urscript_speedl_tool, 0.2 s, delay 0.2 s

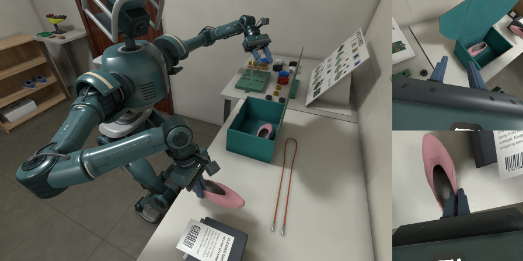R -7 508 334, 23 96 -12, -50 1 -87, 5. L 282 361 877, 30 55 -78, -93 0 -36, 42. Base. Camera 582, -3 64 76, 100 4 0

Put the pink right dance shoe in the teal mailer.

speedl(in_tool([0.038, -0.166, -0.076, 0.17, 0.00, -0.67]), a=5) # right
rq_move(240) # right
speedl(in_tool([0.000, 0.000, 0.000, 0.00, 0.00, 0.00]), a=5) # left
rq_move(158) # left
set_base([0.000, 0.000, 0.00])
